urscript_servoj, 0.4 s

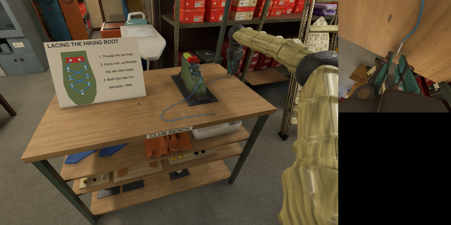R joints 111 54 61 52 -85 -86 -103, 871 -749 37, 3 -21 -98, 99 14 0, 18. Torso joints 412. Camera 131 -32 471, 72 -27 -64, -36 -93 0
servoj([1.9408, 0.9343, 1.0631, 0.9001, -1.4813, -1.4989, -1.7952])
rq_move(214)
set_torso([0.412])

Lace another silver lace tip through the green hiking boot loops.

servoj([2.0386, 1.0610, 1.0905, 1.1710, -1.4788, -1.5942, -1.6137])
